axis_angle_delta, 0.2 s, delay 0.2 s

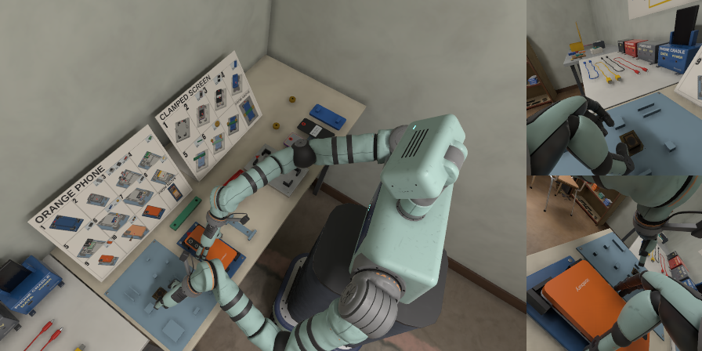R 492 185 37, -1 1 -100, 18 98 0, 81, tips 13 -9 103, 18 88 104, 3 88 105. L 548 371 45, 56 -10 -82, -16 -99 1, 17, tips 14 -18 91, 14 -60 91, 5 -37 62. Base. Camera 251 484 1105, 16 -50 -85, -91 -41 7

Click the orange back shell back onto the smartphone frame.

right position: -0.4 -2.9 1.7; rotation: -0.32 -0.95 0.01 0.5; thumb: 0.0 -0.1 0.0; index: 0.0 0.0 0.1; middle: 0.0 0.1 0.0
left gripper: 1.7; thumb: 0.0 0.1 0.0; index: 0.0 0.0 0.0; middle: 0.0 0.1 0.0
base: 0.0 0.0 0.0
